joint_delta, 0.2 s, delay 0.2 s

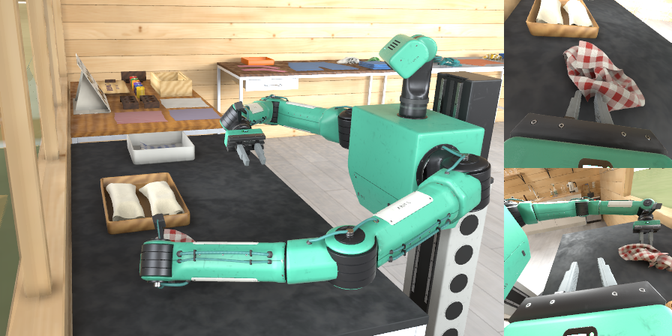R joints 81 72 -74 125 -36 45 -56, 452 -150 194, 1 94 -34, 100 -1 0, 38. L joints 80 22 -84 48 138 -82 90, 732 72 22, -27 -79 -55, -95 32 0, 25. Torso joints 493. Base. Camera 921 1135 649, -32 -89 -33, -94 33 2

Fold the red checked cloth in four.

L498499500503497505500499 B500500500
